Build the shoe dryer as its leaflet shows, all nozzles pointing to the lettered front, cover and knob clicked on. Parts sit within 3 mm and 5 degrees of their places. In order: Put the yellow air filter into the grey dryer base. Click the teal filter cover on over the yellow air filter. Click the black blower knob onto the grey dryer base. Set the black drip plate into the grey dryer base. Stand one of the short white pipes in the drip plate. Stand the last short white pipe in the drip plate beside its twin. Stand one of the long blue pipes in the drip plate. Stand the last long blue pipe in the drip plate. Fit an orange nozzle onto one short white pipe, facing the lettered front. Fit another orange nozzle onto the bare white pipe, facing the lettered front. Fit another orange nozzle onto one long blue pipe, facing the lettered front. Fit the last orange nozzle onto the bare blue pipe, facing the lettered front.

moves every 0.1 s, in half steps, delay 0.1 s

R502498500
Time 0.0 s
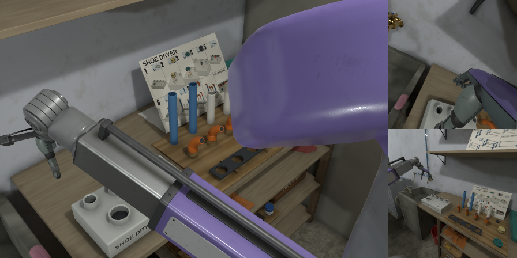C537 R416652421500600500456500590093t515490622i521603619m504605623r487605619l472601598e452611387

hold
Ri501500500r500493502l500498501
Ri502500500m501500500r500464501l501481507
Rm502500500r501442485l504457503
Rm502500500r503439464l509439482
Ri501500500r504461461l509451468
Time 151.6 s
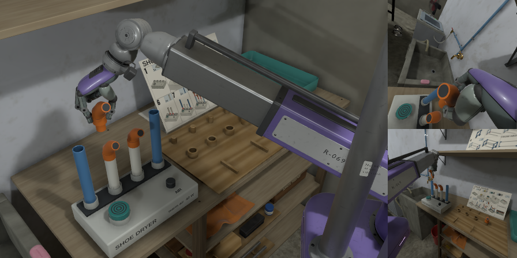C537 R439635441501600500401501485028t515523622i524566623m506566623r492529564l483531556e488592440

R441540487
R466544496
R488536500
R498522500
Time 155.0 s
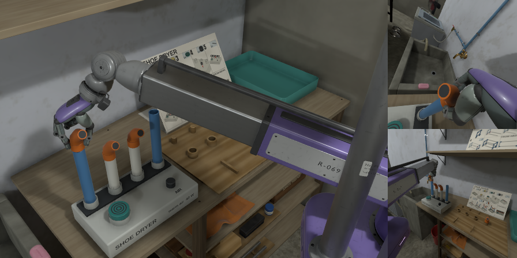C537 R425654439500600497401500485028t514523622i524566623m506566623r492529564l483531556e476608439

hold
R502502500
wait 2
Rt502515496i499492498m500494498
R502500500t500504500i500498500m500499500r500500499
Rt500499500i500501500m500501500r500499500
Rr499500500
Rt500499500i500501500m500501500r500500499
Ri500501500m500501500r500501500
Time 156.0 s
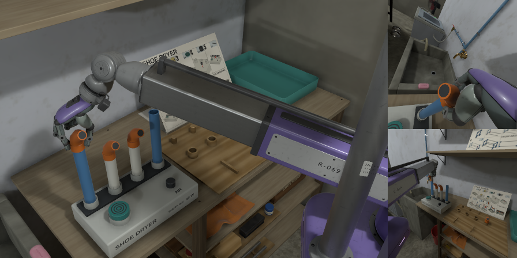C537 R425654439500600497401500485032t514521622i524567623m506568623r492528564l483531557e475609439

Rt500497500i500504500m500504500
R504496501t500493500i500509500m500509500r500500503l500499504
R504484501t501492500i500512500m500511500r500499506l500500504
R502468500t501490500i500512500m500512500r499501509l500501507
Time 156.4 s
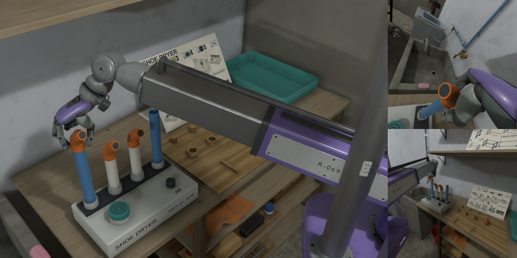C537 R425654439500600497401500485043t514516622i524574623m506574623r492529566l483531558e476609439

R502440500t501490500i500512500m500511500r499502507l500500505
R502420500t500489499i500511499m500511499r499503507l499501507
R506418499t500489500i500511499m500511500l499501506
R510428502i500508499m500509500l500501506
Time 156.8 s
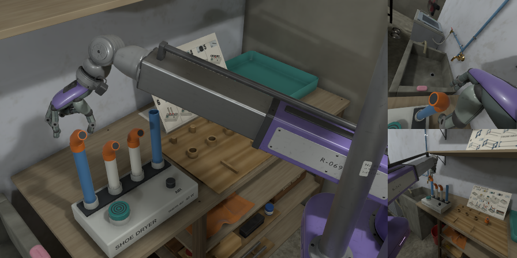C537 R425641439500600497401500485069t515504622i524589623m506588623r491531576l482531566e475599439

R533444510t500497500
R561462522500502498500
R589482535
R605500546500502500500
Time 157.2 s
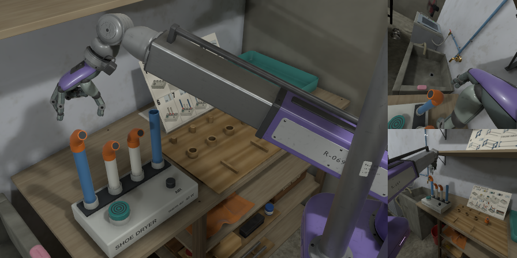C537 R436631443501600497401500486081t515500622i524595622m506595623r491531578l482532570e485589442

R611512557500504500500
R610522563
R603528568500502498500
R601532572500504498500
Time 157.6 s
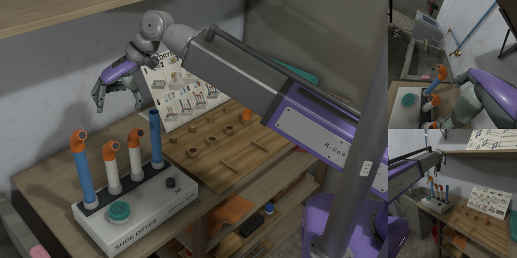C537 R456635453500600497401500488081t515500622i524595622m506595623r491531578l482532570e501592448

R598536575
R597538579502504500500
R593538580502504500500
R589540582500506498500
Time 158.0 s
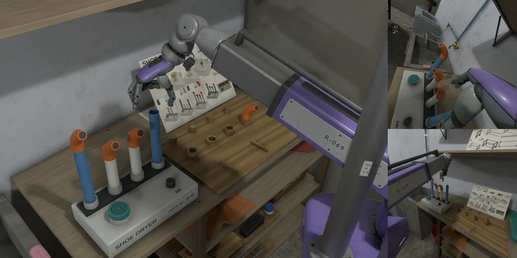C537 R475642469500600498400499491081t515500622i524595622m506595623r491531578l482532570e520599460

R584542583
R584542585502504498500
R584542585502504498500
R580542584502504498500
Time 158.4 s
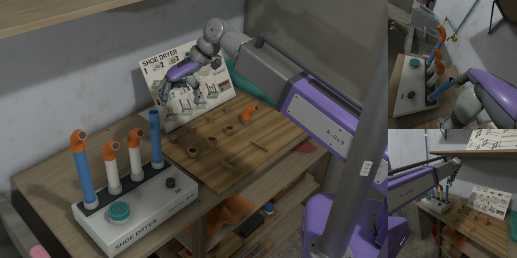C537 R493651486500600498400500494081t515500622i524595622m506595623r491531578l482532570e535607473

R579544588502506498500
R579544590
R575544589502504500500
R575544591502504500500
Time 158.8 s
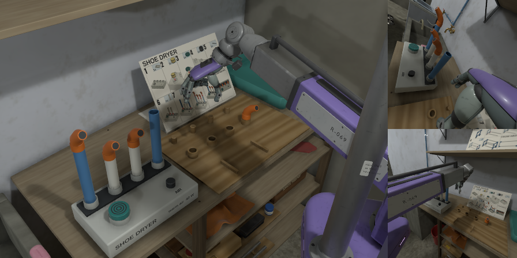C537 R509661505500600498400500497081t515500622i524595622m506595623r491531578l482532570e549614487

R575546591502504498500
R572546593502504498500
R570546592
R572546593502504500500
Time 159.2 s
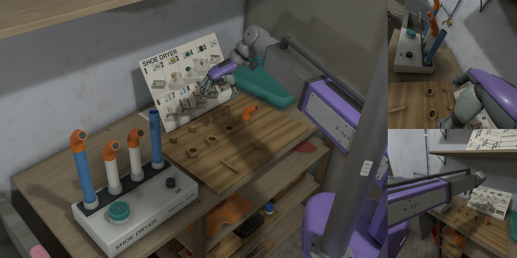C537 R525672526500600499400500500081t515500622i524595622m506595623r491531578l482532570e564624508

R570546592
R568546592500504498500
R568546592
R568548592
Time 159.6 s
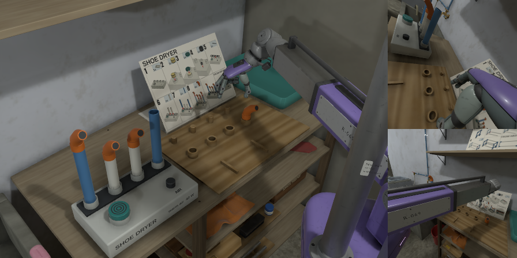C537 R538681544500600499400500502081t515500622i524595622m506595623r491531578l482532570e573631521

R566548585502500500500
R561546578
R548540562
R536536545
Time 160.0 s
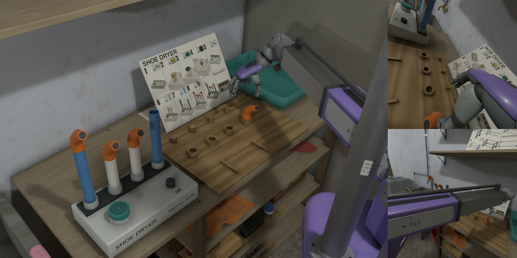C537 R551691561500600499400500502081t515500622i524595622m506595623r491531578l482532570e584640538

R522530524
R511520508
R502510498
hold
